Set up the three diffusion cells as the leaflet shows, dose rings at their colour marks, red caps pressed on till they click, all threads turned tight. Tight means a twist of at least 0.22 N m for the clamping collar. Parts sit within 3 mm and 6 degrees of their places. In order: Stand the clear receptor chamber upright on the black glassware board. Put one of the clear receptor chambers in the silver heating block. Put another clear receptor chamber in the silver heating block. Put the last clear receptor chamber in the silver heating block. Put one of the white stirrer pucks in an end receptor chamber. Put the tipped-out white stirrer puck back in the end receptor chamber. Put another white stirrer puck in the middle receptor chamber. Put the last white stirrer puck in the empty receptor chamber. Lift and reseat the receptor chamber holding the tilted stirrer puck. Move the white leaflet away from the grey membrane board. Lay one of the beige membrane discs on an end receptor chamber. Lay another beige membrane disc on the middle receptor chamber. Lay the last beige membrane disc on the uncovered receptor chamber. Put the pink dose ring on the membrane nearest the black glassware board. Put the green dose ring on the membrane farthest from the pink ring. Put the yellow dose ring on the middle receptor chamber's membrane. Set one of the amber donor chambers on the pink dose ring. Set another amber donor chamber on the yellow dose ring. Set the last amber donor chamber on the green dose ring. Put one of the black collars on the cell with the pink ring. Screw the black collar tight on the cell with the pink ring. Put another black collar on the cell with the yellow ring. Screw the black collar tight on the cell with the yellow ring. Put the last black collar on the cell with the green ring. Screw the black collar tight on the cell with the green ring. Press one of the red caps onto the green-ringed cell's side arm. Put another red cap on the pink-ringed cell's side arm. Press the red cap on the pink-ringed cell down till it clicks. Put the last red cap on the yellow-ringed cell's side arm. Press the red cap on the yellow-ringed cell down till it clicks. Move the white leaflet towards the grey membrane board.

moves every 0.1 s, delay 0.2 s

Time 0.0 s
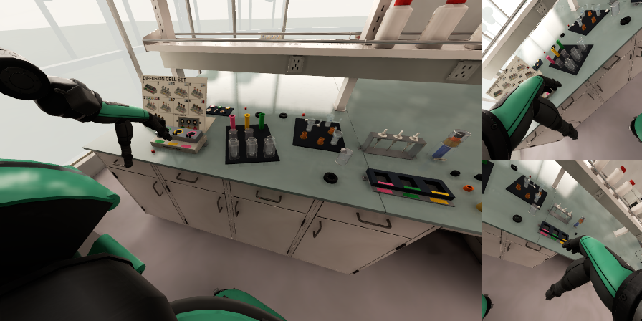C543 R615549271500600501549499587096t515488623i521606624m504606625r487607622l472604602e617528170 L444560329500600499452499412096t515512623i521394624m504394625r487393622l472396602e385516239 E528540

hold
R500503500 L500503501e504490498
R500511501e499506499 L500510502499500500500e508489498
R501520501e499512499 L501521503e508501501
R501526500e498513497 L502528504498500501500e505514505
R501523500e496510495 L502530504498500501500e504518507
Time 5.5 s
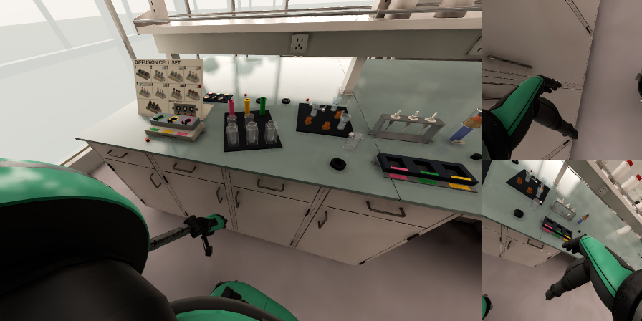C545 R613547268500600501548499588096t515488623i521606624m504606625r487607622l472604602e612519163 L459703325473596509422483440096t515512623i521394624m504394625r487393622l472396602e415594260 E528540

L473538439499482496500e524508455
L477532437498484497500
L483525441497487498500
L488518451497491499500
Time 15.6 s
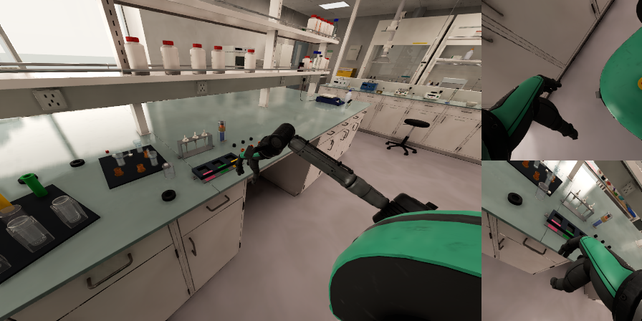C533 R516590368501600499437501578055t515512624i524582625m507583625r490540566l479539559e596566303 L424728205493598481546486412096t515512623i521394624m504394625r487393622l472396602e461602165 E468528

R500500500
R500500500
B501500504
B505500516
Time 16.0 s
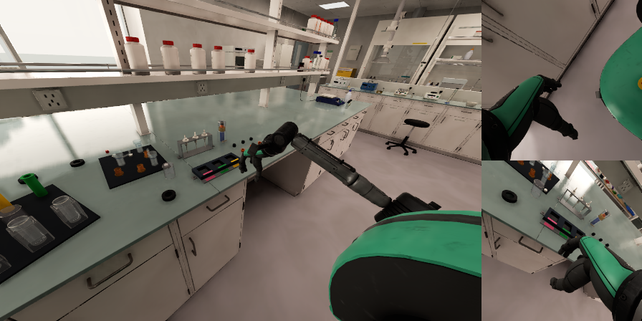C533 R518589370501600499438501579056t515511624i524582625m507583625r490540566l479539559e597566303 L424728205493598481546486412096t515512623i521394624m504394625r487393622l472396602e461602165 E468528

B512500534
B517500550
B520500560
B521500563
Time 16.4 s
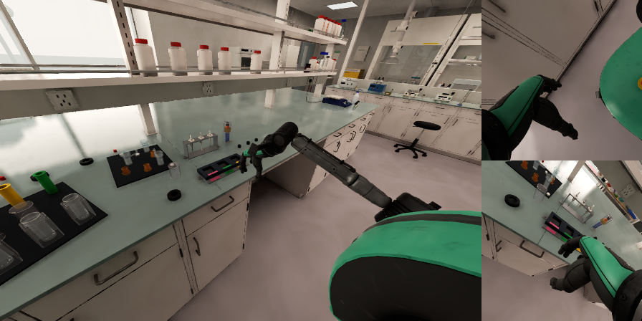C533 R518589371500600499438501579056t515511624i524582625m507583625r490540566l479539559e596566304 L423728205492598481546486412096t515512623i521394624m504394625r487393622l472396602e460602166 E468528

B520500559
B516500548
B510500530
B505500515
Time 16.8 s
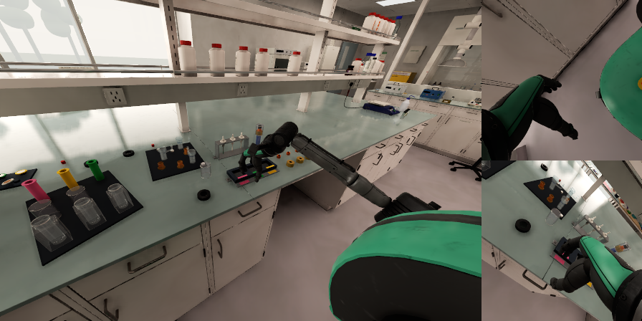C533 R518590370501600499438501579056t515511624i524582625m507583625r490540566l479539560e596566304 L424728204493598480546486412096t515512623i521394624m504394625r487393622l472396602e462602165 E468528

B506499517
B512497533
B518495549
B522495558
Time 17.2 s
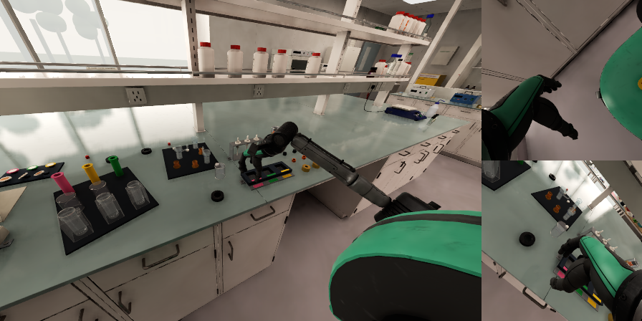C533 R518589371500600499438501579056t515511624i524582625m507583625r490540566l479539560e595566306 L424728205493598481546486412096t515512623i521394624m504394625r487393622l472396602e461602166 E468528

B523495559
B519495552
B513496538
B507498520
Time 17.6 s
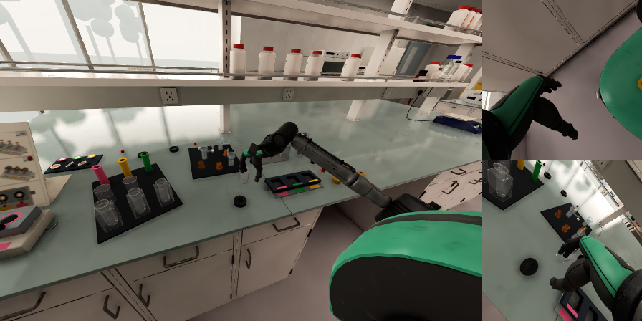C533 R518590370501600499438501579056t515511624i524582625m507583625r490540566l479539560e596565304 L424728204493598480546486412096t515512623i521394624m504394625r487393622l472396602e462602164 E468528

B506498515
B511495526
B518491544
B522489554
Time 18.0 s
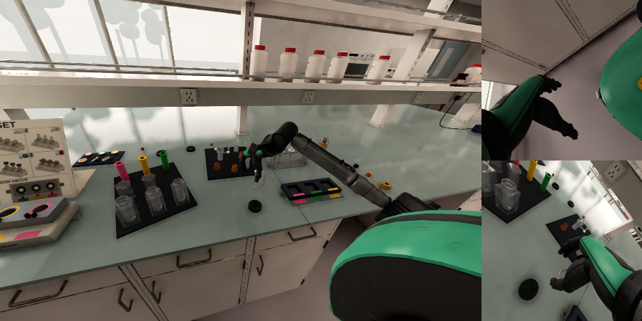C533 R518589371501600499438501579056t515511624i524582625m507583625r490540566l479539560e595566306 L424728205493598481546486412096t515512623i521394624m504394625r487393622l472396602e461602166 E468528

B523490554
B519491546
B512494530
B506497516
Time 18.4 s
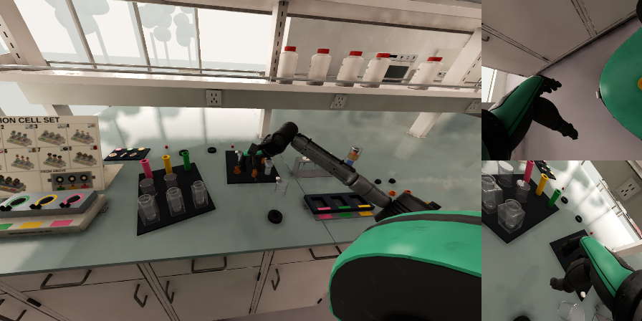C533 R518590370501600499438501579056t515511624i524582625m507583625r490540566l479539560e595565304 L424728204493598480546486412096t515512623i521394624m504394625r487393622l472396602e462602164 E468528

B508495519
B515489534
B522484547
B523484549
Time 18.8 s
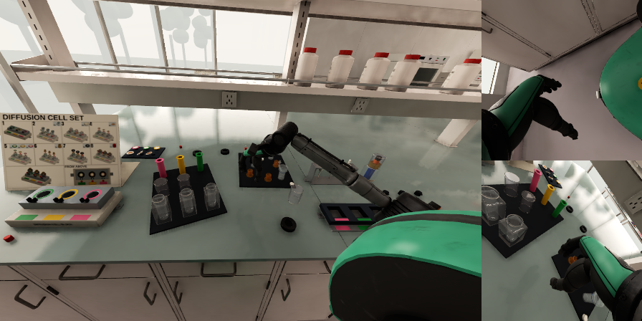C533 R518589371501600499438501579056t515511624i524582625m507583625r490540566l479539560e597566304 L424728205493598481546486412096t515512623i521394624m504394625r487393622l472396602e461602166 E468528

B519487541
B511493524
hold
hold
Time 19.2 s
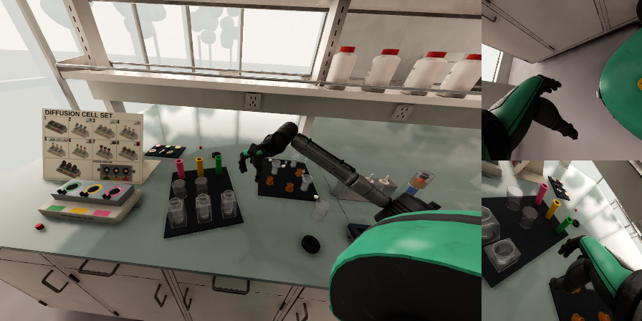C533 R518590370501600498438502579056t515511624i524582625m507583625r490540566l479539560e597565301 L424728203493598480546485412096t515512623i521394624m504394625r487393622l472396602e461602163 E468528

hold
hold
hold
hold
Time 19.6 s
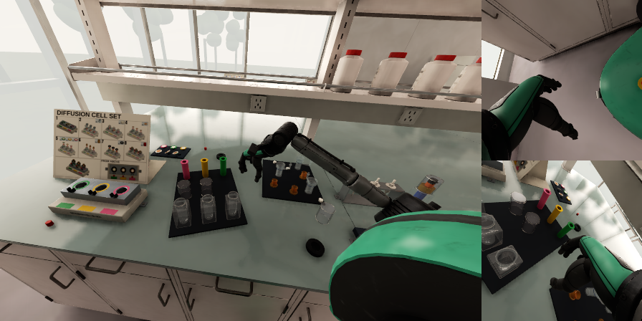C533 R518589371501600499438501579056t515511624i524582625m507583625r490540566l479539560e597566304 L424728205493598481546486412096t515512623i521394624m504394625r487393622l472396602e461602166 E468528

hold
hold
hold
hold
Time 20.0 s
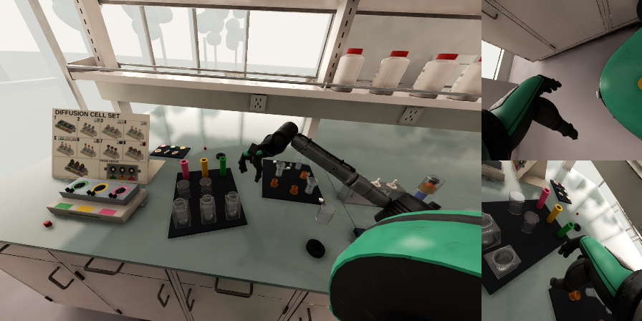C533 R518589370501600499438501579056t515511624i524582625m507583625r490540566l479539560e597566303 L424728205493598481546486412096t515512623i521394624m504394625r487393622l472396602e461602165 E468528

R508497508500499500500
R517495516500497500500
R528498526500497500500
R534505532500497500500
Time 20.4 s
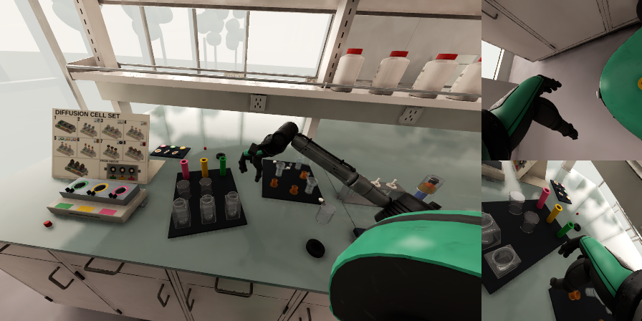C533 R520589372501600499438501578056t515511624i524582625m507583625r490540566l479539560e598564303 L424728205493598481546486412096t515512623i521394624m504394625r487393622l472396602e461602165 E468528

R537508535501497500500
R537509535501497500500
R536509536501497500500
R536508536501497500500
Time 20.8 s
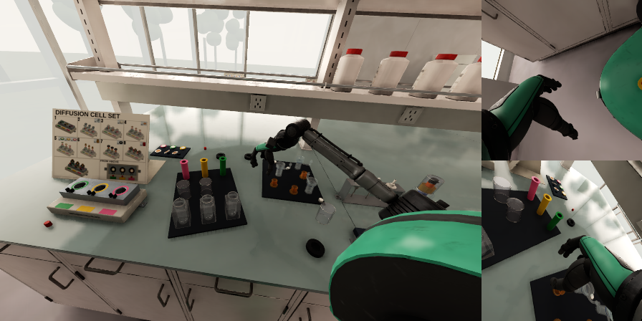C533 R532590383501600499434501575056t515511624i524582625m507583625r490540566l479539560e598563303 L424728205493598481546486412096t515512623i521394624m504394625r487393622l472396602e461602165 E468528

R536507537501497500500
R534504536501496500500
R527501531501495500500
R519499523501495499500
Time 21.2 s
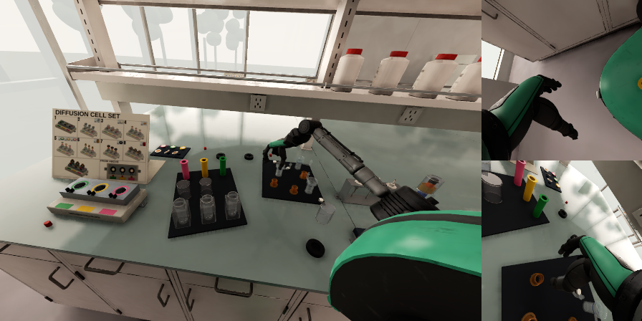C533 R547594398500600499431501572056t515511624i524582625m507583625r490540566l479539560e594563306 L424728205493598481546486412096t515512623i521394624m504394625r487393622l472396602e461602165 E468528

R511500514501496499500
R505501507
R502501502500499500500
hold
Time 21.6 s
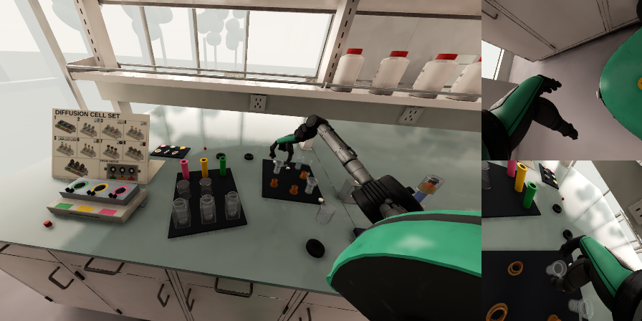C533 R556594408500600500426500567056t515511624i524582625m507583625r490540566l479539560e587561313 L424728205493598481546486412096t515512623i521394624m504394625r487393622l472396602e461602165 E468528

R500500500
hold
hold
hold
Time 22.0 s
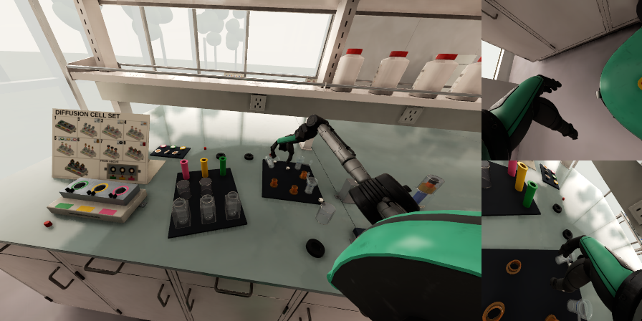C533 R557594409500600500425500567056t515511624i524582625m507583625r490540566l479539560e586561314 L424728205493598481546486412096t515512623i521394624m504394625r487393622l472396602e461602165 E468528

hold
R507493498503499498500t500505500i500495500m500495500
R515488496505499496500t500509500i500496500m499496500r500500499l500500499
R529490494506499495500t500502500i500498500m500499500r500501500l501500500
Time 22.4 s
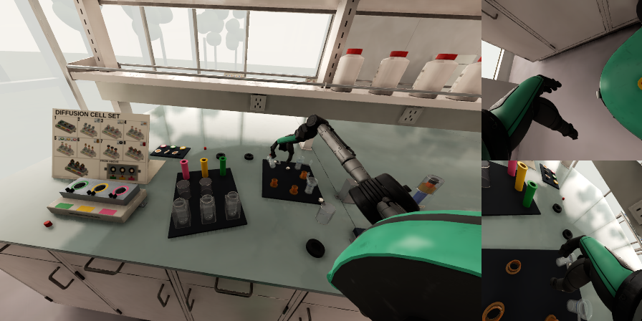C533 R557594409500600500425500566056t515511624i524582625m507582625r490540566l479539560e587561313 L424728205493598481546486412096t515512623i521394624m504394625r487393622l472396602e461602165 E468528

R539497493506499495500t500504500i500497500m500498500r500501500l501500500
R545499494506499495500t500499500i500499500r500500501l500500501
R543498496506499494500
R535496497505499495500
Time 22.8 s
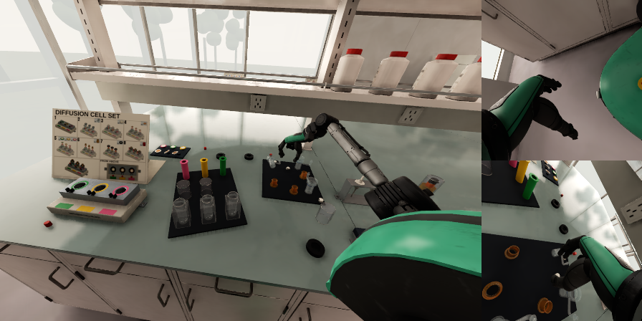C533 R567591407506599508424500565047t515517624i524578625m507579625r490541566l479539559e594560309 L424728205493598481546486412096t515512623i521394624m504394625r487393622l472396602e461602165 E468528

R525496498505499496500
R513497499
R504499500
hold
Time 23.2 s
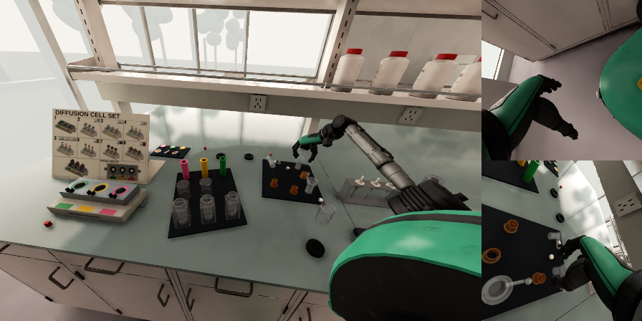C533 R583590406513598517423500564046t515516624i524577625m506577625r490540567l479539560e602556303 L424728205493598481546486412096t515512623i521394624m504394625r487393622l472396602e461602165 E468528

hold
B500500501
B495496509
B488489525
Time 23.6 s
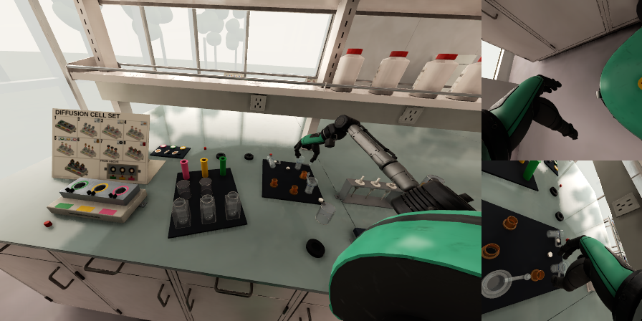C533 R583590406514598517423500564046t515516624i524577625m506577625r490540567l479539560e602556303 L424728205493598481546486412096t515512623i521394624m504394625r487393622l472396602e461602165 E468528

B480481542
B475475554
B472471561
B472471563
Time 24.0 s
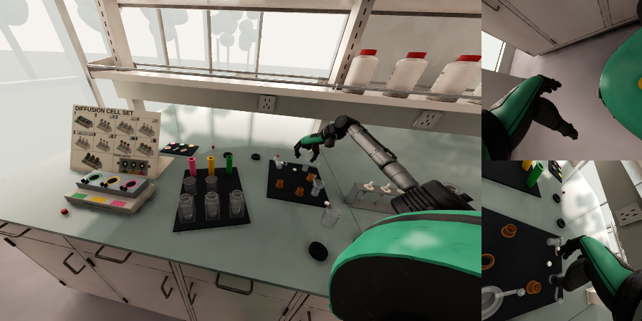C533 R583590406514598517423500564046t515516624i524577625m506577625r490540567l479539560e602556303 L424728205493598481546486412096t515512623i521394624m504394625r487393622l472396602e461602165 E468528

B474474557
B479480546
B486487530
B493494515
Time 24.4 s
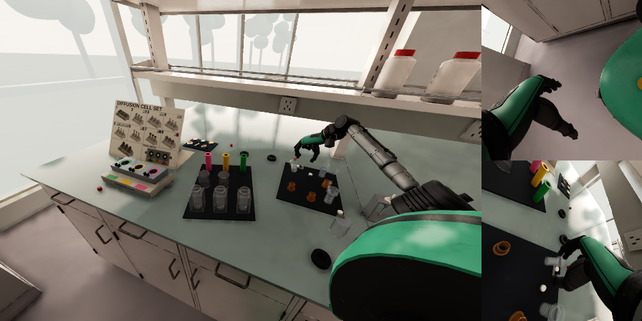C533 R583590406513598517423500564046t515516624i524577625m506577625r490540567l479539560e601556303 L424728205492598481546486412096t515512623i521394624m504394625r487393622l472396602e460602165 E468528

B491495515
B483490528
B473483544
B467479555
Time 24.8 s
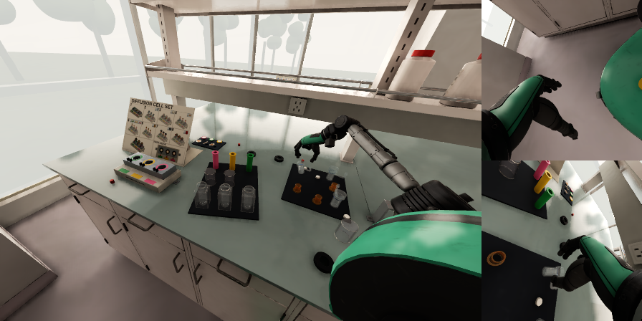C533 R584590405514598516423501564046t515516624i524577625m506577625r490540567l479539560e603556302 L425728204493598480546485412096t515512623i521394624m504394625r487393622l472396602e463602164 E468528

B464477560
B466477559
B471481551
B480487537
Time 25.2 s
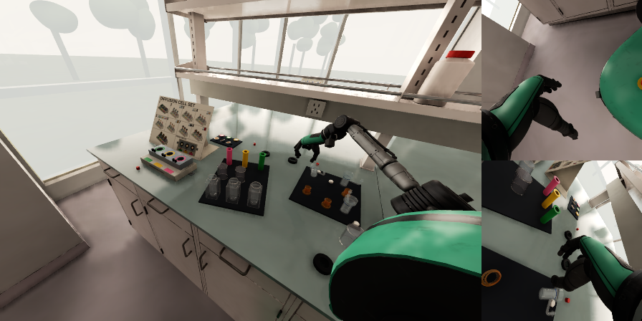C533 R583590406513598517423500564046t515516624i524577625m506577625r490540567l479539560e601557303 L424728205493598481546486412096t515512623i521394624m504394625r487393622l472396602e457602168 E468528

B489493519
hold
hold
hold
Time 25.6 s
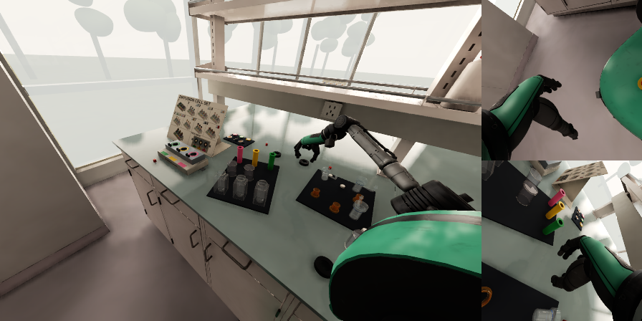C533 R583590406514598517423500564046t515516624i524577625m506577625r490540567l479539560e601557303 L424728205492598481546486412096t515512623i521394624m504394625r487393622l472396602e460602166 E468528

hold
hold
R510500498502498498500
R520502496504495497500
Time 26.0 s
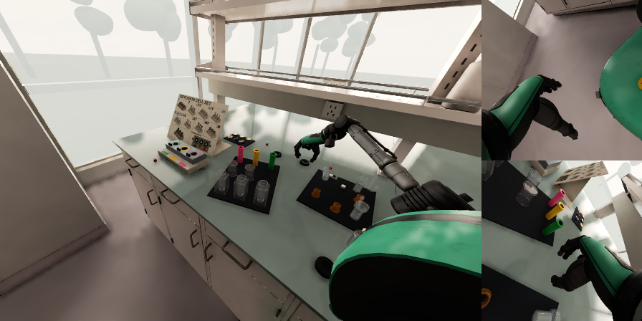C533 R583590406514598517423500564046t515516624i524577625m506577625r490540567l479539560e601556303 L424728205493598481546486412096t515512623i521394624m504394625r487393622l472396602e461602165 E468528

R533510494506494496500
R543520494506494496500
R549524496506493495500
R547522498507493495500
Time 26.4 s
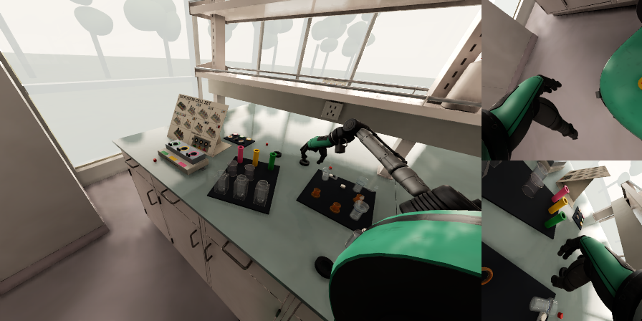C533 R593592404517596524419500559046t515516624i524577625m506577625r490540567l479539560e604557300 L424728205493598481546486412096t515512623i521394624m504394625r487393622l472396602e461602165 E468528

R538519500507494495500
R527515501506494496500
R515509501
R507506500502498498500
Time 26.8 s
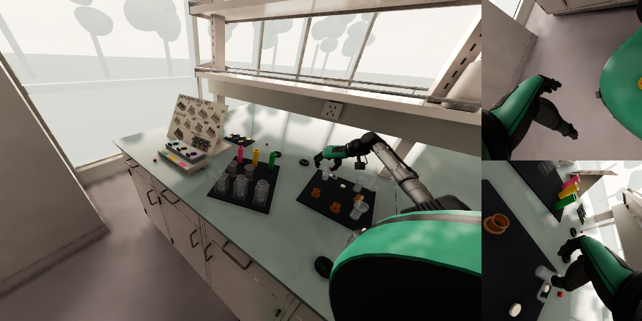C533 R611601404519592534414499551046t515516624i524577625m506577625r490540567l479539560e605560297 L424728205493598481546486412096t515512623i521394624m504394625r487393622l472396602e461602165 E468528

R502503500
hold
hold
hold
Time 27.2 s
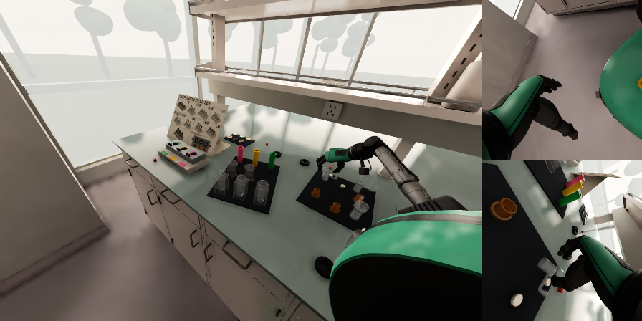C533 R614603404520591537412500548046t515516624i524577625m506577625r490540567l479539560e604561298 L424728205493598481546486412096t515512623i521394624m504394625r487393622l472396602e461602165 E468528

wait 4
R499499500
hold
hold
hold
R501506500500499500500
R501512500
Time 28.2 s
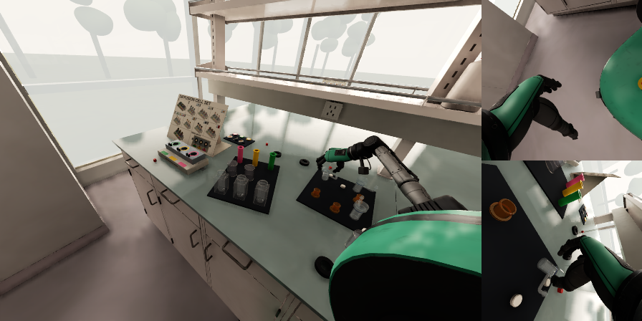C533 R613603404520591537412500548046t515516624i524577625m506577625r490540567l479539560e604561298 L424728205493598481546486412096t515512623i521394624m504394625r487393622l472396602e461602165 E468528

R501516501
R501516501500499500500
R500514500
R500511499
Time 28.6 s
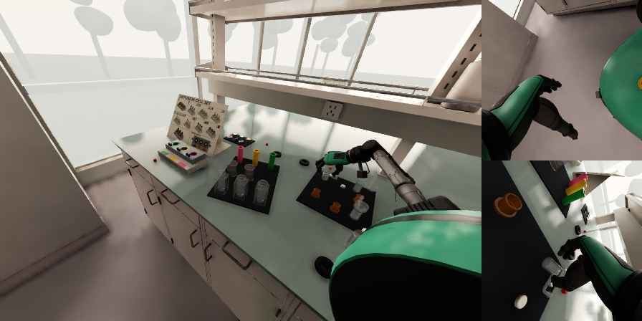C533 R614608404520591537412500547046t515516624i524577625m506577625r490540567l479539560e603562298 L424728205493598481546486412096t515512623i521394624m504394625r487393622l472396602e461602165 E468528

R500507500
R500504500
hold
hold
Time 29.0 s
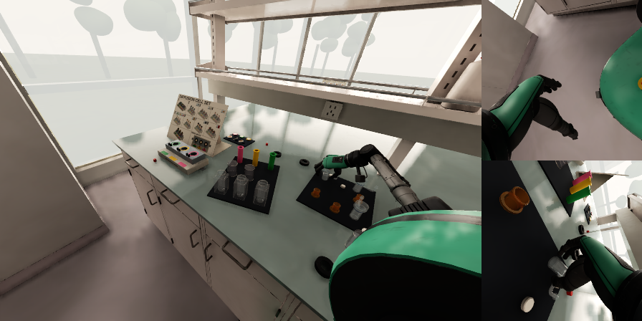C533 R614613404520591538411500546046t515516624i524577625m506577625r490540567l479539560e601564299 L424728205493598481546486412096t515512623i521394624m504394625r487393622l472396602e461602165 E468528

hold
Rt500505500i500494500m500495500
Rt500511500i500489500m500489500
Rt500511500i500488500m500488500
Rt500510500i500494500m500495500
Rt500498500i500499500m500498500
